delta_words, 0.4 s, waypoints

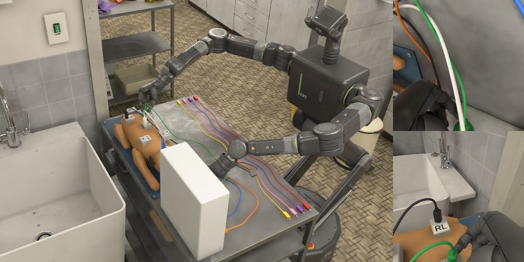R -180 1020 1500, -8 83 -55, -99 2 17, 6, tips 16 33 124, 15 62 126, 7 45 62, -10 43 56, -22 42 51. L 56 1086 1043, -50 37 -78, 39 -71 -58, 15, tips 15 -26 124, 15 -68 125, 6 -44 70, -10 -40 63, -22 -39 57. Base. Camera 1141, 2 60 80, 100 -4 0

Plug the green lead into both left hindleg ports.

R right 3 up 25 away 18 tipaway 4 ccw 1 tipleft 1 open 9t499493500i500505500m500499508r500498505l501498506 L right 17 up 14 away 26 tipaway 1 ccw 4 tipleft 2 close 1t500499500i500501500m500500503r500500504l500500503 B500500500
